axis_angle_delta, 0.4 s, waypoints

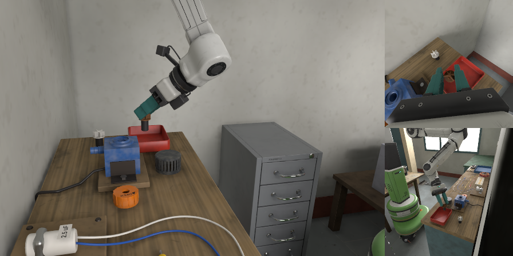R 716 -290 879, 62 -44 -65, -58 -81 0, 28. Camera 789 489 1100, -23 -92 -32, -97 24 2

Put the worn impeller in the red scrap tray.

position: -0.2 -0.4 -0.5; rotation: 0.04 0.17 -0.98 1.6; gripper: 1.4
